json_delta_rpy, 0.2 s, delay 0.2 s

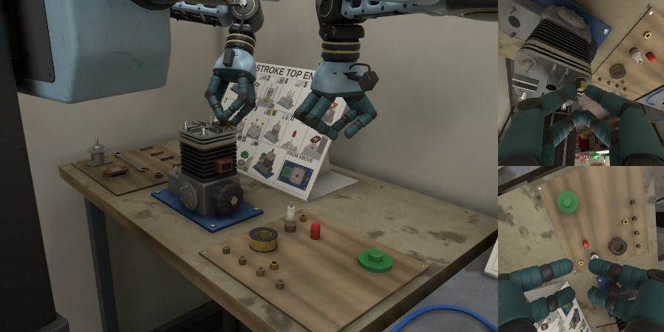R 382 -234 195, 0 1 -100, -87 50 0, 14, tips 19 -15 109, 19 15 109, -19 15 109, -19 -15 109. L 381 4 201, -47 -13 -87, 26 -96 0, 7, tips 18 12 131, 19 -12 131, -19 -4 130, -19 7 130. Base. Camera -278 -561 412, 74 57 -34, 61 -79 0

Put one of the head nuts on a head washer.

{"left": {"position": {"x": 0.5, "y": 3.4, "z": 0.0}, "rotation": {"roll": -0.3, "pitch": 0.2, "yaw": -13.9}, "grip": 0.00}}
